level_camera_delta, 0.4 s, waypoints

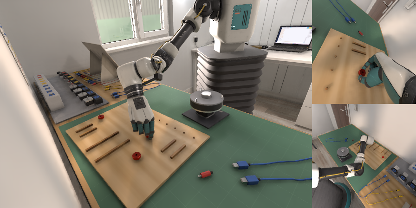R -59 363 450, 0 100 0, 35 0 -94, 10, tips 15 29 124, 15 64 125, 6 44 71, -10 40 63, -21 39 57. Base. Camera 387, -4 48 88, 100 9 0

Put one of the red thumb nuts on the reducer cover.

R503458501500492500490t501510497i501491497m500500496r500500496l500501497 B500500500
